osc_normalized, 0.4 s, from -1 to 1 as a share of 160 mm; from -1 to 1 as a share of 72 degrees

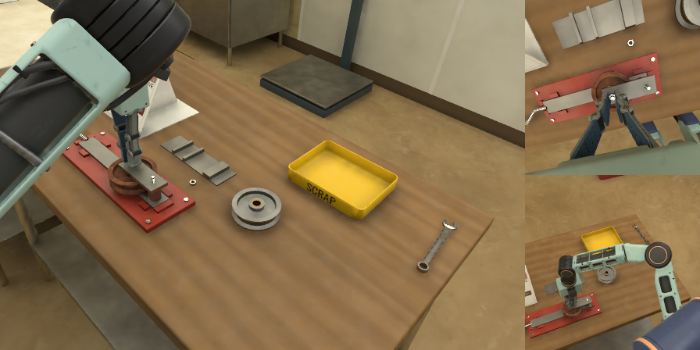R 467 265 87, -1 0 -100, -1 -100 0, 12. Base. Camera 129 -385 619, 58 51 -63, 69 -72 6

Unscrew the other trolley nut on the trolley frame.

[-0.006, -0.001, -0.012, -0.001, 0.003, 0.007, 1.00, 0.000, 0.000, 0.000]
